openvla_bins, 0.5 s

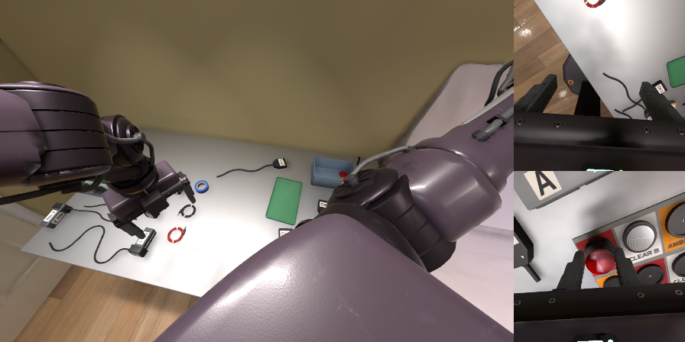R 398 196 694, -1 64 77, 87 38 -31, 39. L -198 95 402, 0 63 78, 72 -54 44, 110. Base. Camera 1494, 0 -63 -78

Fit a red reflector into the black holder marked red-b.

128 139 141 134 129 127 62 128 128 128 128 128 128 255 128 128 128
